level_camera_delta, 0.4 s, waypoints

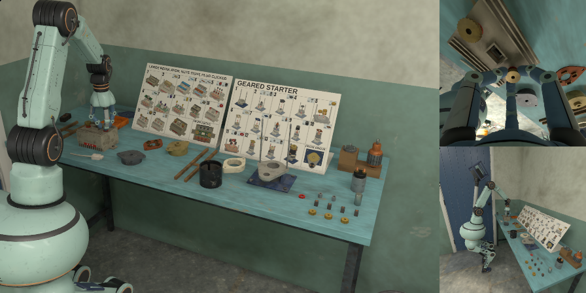R -446 691 1581, 0 100 -1, 100 0 -4, 19, tips 0 -18 145, 17 8 147, -15 5 145. Base. Camera 783, 1 44 90, 100 -1 0

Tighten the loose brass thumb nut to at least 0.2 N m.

R501500502500524500485t500520489i470490481m522487485 B500500500
